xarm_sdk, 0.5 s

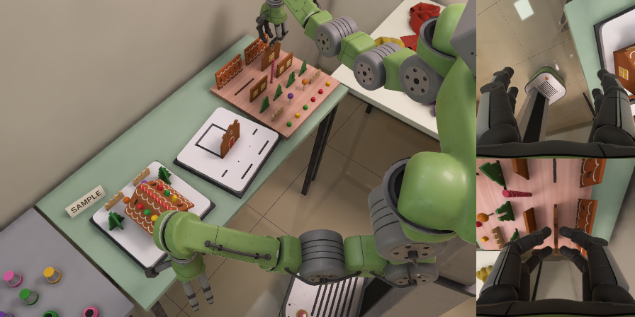R 577 -566 127, 0 0 -100, 96 -29 0, 11, tips 18 -13 146, 18 14 146, -18 14 146, -18 -14 146. L 460 336 136, 0 0 -100, 74 -67 0, 126, tips 18 74 147, 18 -74 147, -18 -74 147, -18 74 147. Base. Camera 236 586 1100, 21 -52 -83, -92 -38 0
right.set_servo_cartesian([576.9, -565.6, 127.1, 180.0, -0.1, 73.1])
right.set_gripper_position(76)
right.move_thumb(18.4, -13.5, 146.1)
right.move_index(18.4, 13.8, 146.2)
right.move_middle(-18.4, 14.0, 146.2)
right.move_ring(-18.4, -13.7, 146.3)
left.set_servo_cartesian([460.1, 336.0, 135.8, 180.0, 0.1, 47.7])
left.set_gripper_position(850)
left.move_thumb(18.4, 74.0, 146.6)
left.move_index(18.4, -74.1, 146.5)
left.move_middle(-18.4, -74.1, 146.5)
left.move_ring(-18.4, 74.1, 146.5)
base.move(0.0, 0.0, 0.0)

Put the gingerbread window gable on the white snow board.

right.set_servo_cartesian([577.2, -566.5, 74.8, 180.0, -0.1, 73.1])
right.set_gripper_position(121)
right.move_thumb(18.4, -17.5, 146.1)
right.move_index(18.4, 16.3, 146.2)
right.move_middle(-18.4, 16.5, 146.2)
right.move_ring(-18.4, -16.2, 146.3)
left.set_servo_cartesian([460.1, 335.7, 135.9, 179.9, 0.2, 47.7])
